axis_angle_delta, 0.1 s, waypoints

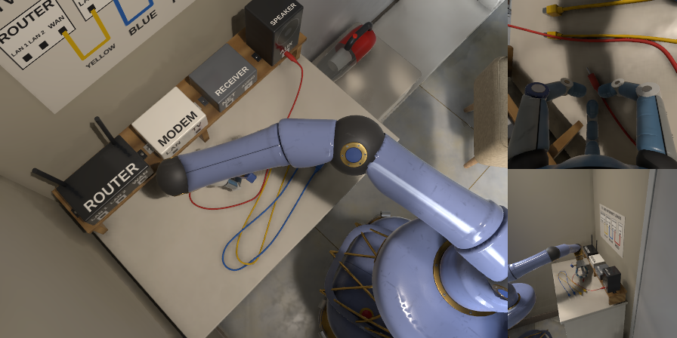R 608 11 23, -15 -54 -83, 23 80 -56, 20, tips 0 -18 131, 15 9 131, -15 9 130. Camera 408 256 996, 15 -24 -96, -86 -51 -1

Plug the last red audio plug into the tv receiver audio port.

position: 0.0 -0.7 -1.6; rotation: 0.00 0.00 -1.00 4.5; gripper: 1.6; thumb: 0.0 0.0 0.0; index: 0.0 0.0 -0.1; middle: 0.1 0.0 -0.1
